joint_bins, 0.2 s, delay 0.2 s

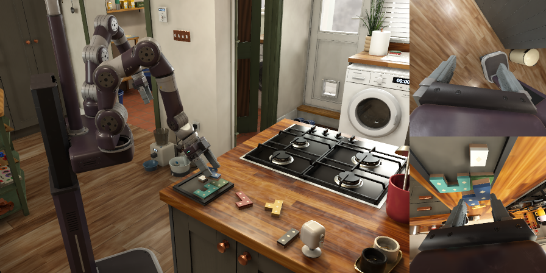R joints 21 4 45 120 41 -30 -10, 371 -385 85, 38 -50 -78, 80 59 2, 54. L joints 46 14 17 114 34 40 82, 347 374 140, 25 -25 -93, -43 -89 12, 94. Torso joints 769. Base. Camera -113 -1447 754, 36 84 -42, 91 -41 -3

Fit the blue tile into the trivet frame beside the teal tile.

120 131 131 131 143 121 137 120 128 128 128 128 128 128 128 255 128 128 128 128
